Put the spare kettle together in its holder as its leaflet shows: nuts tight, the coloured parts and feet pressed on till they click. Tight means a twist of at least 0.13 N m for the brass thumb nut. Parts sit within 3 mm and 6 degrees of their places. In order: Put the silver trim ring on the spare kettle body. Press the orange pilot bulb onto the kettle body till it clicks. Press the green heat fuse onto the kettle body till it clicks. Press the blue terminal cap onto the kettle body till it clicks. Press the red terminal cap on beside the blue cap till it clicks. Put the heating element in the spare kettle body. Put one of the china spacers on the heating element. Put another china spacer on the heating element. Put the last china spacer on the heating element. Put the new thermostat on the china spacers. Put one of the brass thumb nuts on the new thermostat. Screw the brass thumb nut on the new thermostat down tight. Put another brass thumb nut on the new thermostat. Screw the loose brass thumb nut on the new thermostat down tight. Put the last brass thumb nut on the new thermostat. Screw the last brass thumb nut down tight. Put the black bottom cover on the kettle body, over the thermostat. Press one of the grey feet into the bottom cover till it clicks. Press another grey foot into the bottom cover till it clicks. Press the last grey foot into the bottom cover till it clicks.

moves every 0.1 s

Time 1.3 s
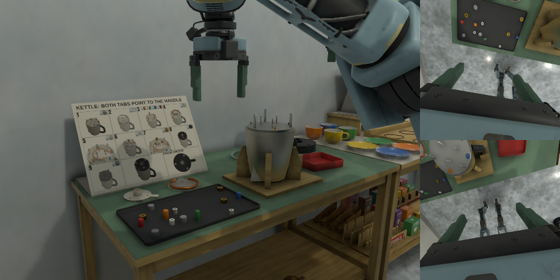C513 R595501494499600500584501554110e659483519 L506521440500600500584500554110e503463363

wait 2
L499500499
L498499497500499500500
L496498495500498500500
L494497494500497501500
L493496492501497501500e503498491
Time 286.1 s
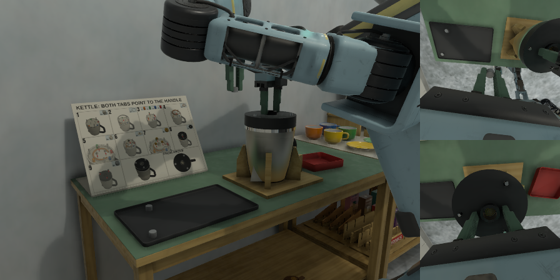C513 R547541515500600500572500570054e611495558 L517520480500600500590500543017e490487411

R500489500
R503479502 L501501501
R516478511 L504503507
R531483522 L509506514
R540489529 L516510525
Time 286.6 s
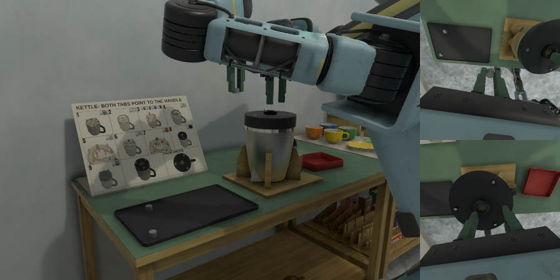C513 R552534518500600500571500570054e618492562 L518521482500600500590500543017e490488414

R544494531499500500500 L520514532
R544496531 L522516536
R544496530e551501518 L522516537
R544496530 L521515535e512501535
R544496531500499499500 L519515530
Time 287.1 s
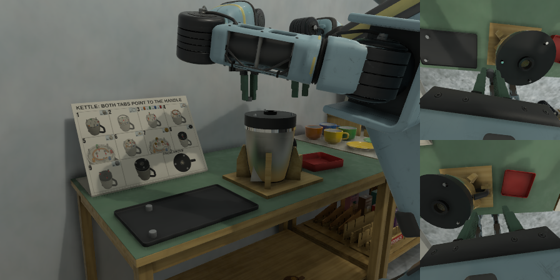C513 R575530535499600500571501570054e645493572 L530529500500600499590500543017e495489434

R544495531 L513515520
R544496530 L506515509
R543496530 L501508503
R543496530
R542496530e548502493
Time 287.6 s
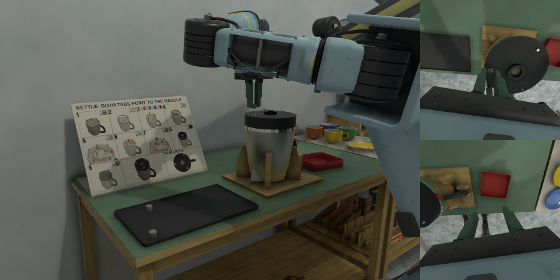C513 R601528554500600500571500571054e673496573 L534535507500600500590500543017e497491440

R539496528 L501500500
R530497521500500500500
R520499514
R510499507
hold
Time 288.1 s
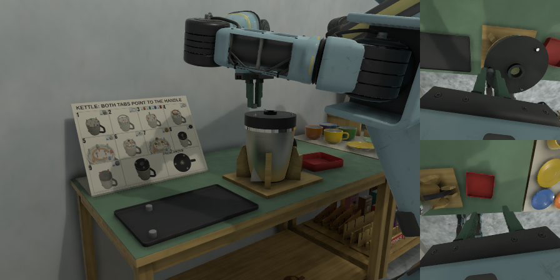C513 R616526564499600500571501571054e689498570 L535535507500600500590500543017e497491440

hold
hold
L500501499
L500503499
L501505498
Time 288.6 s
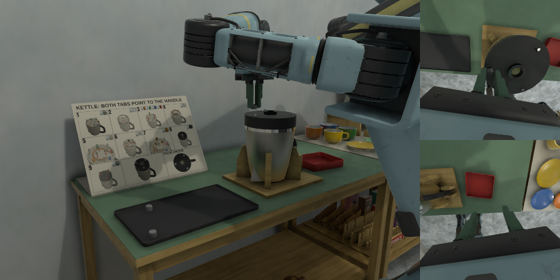C513 R616526563500600500571500571054e689498570 L535536507500600500590500543017e497492440

L501506498
L501505499
L501505500
L500505500
L500505500
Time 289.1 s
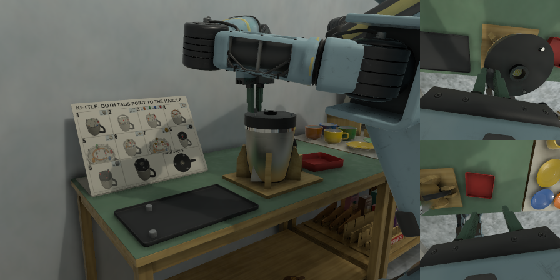C513 R616526564500600500571500571054e688498570 L535538507500600500590500543017e497493439

L500505500
L500505500
L500505499
L499506500
L499505500
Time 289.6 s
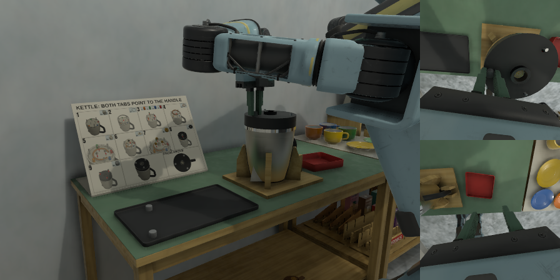C513 R616526563500600500571500571054e688498570 L535541507500600500590500543017e496495439

L499506500
L499507500
L499500500
hold
hold
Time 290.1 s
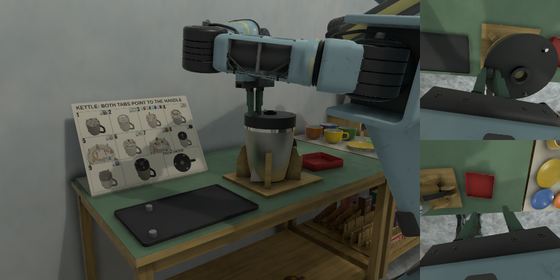C513 R616526564500600500571500571054e688498570 L535541507500600500590500543017e496495439

L500500500
hold
hold
L500500500500500501514
L500500500500500501509
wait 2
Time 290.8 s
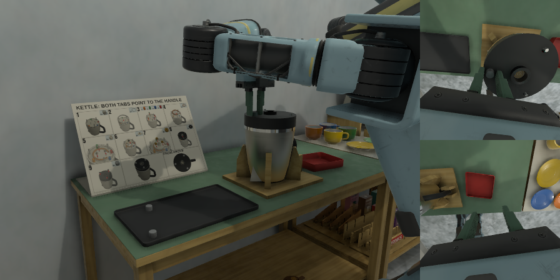C513 R616526563500600500571500571054e688498570 L535541507500600500590500543026e496495439

hold
hold
L500490500
L497480498
L483481490
L468488481
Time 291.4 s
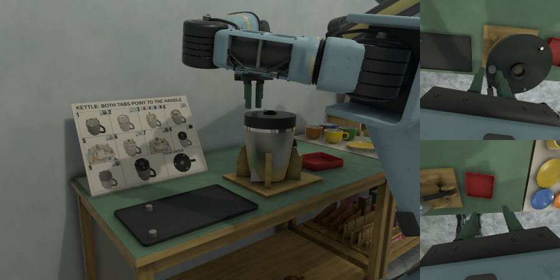C513 R616526564500600500571500571054e688498570 L532535505499600500590501543026e496492437

L459500476
L457511474499500500508e487508464
L458520475e489509464
L460525476
L462528476
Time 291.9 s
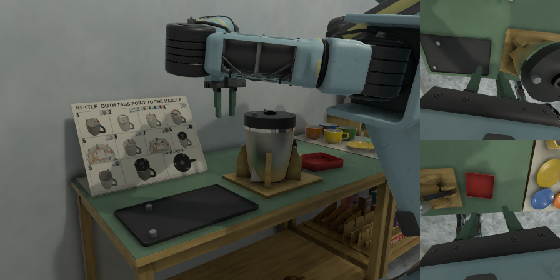C513 R616526564500600500571500571054e689498570 L509541492500600499590501543034e489497418

L463530477
L462530477
L462530477
L462530477
L462530477500501501500e500509477
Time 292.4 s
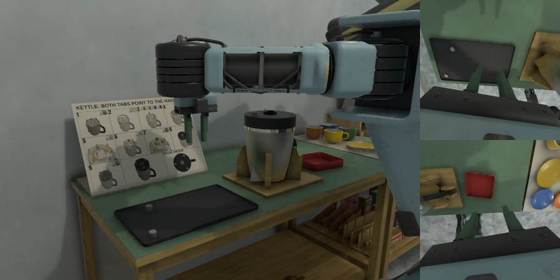C513 R616526563500600500571500571054e689498570 L489557480500600499590500543034e487506403

L462530477
L462529476
L463529477
L464529477
L466529479
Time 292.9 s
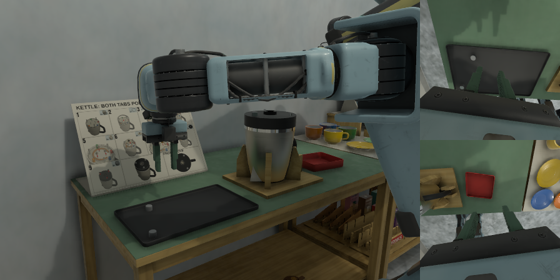C513 R616526563500600500571500571054e688498570 L468573469500600499591500542034e488511394

L470529482
L481525488e501506499
L492520494e500504502
L498511499
hold
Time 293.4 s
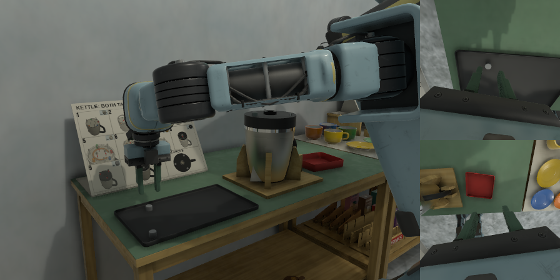C513 R616527563500600500571500571054e688498570 L459585463500600500591500542034e488515393

hold
hold
hold
L499508498
L498516496
L498520496
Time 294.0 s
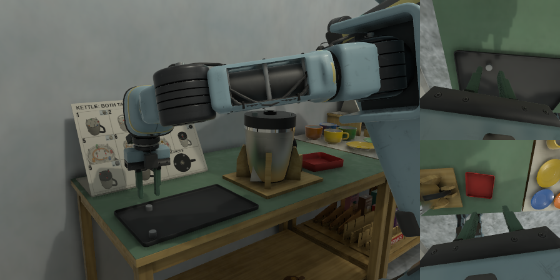C513 R616526564500600500571500571054e688498570 L459589463500600500591500542034e489516393

L499519498
L500517499
L500514500
L500508500
L500503500
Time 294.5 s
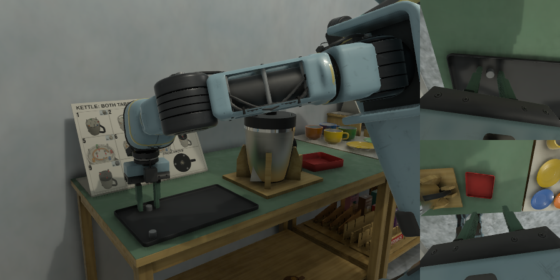C513 R616526564500600500571500571054e688498570 L459597462500600500591500542034e489520394

hold
L500500500500500500478
hold
hold
hold
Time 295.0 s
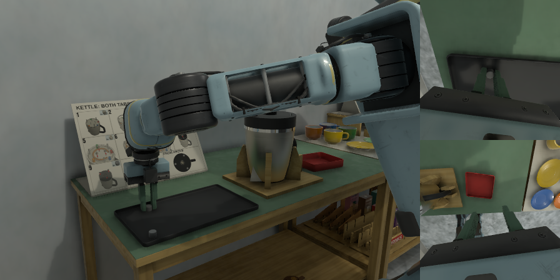C513 R616526563500600500571500571054e688498570 L458597462500600500591500542017e489520394

hold
L500500500500500501493
L500500500500500501504
hold
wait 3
L500490500
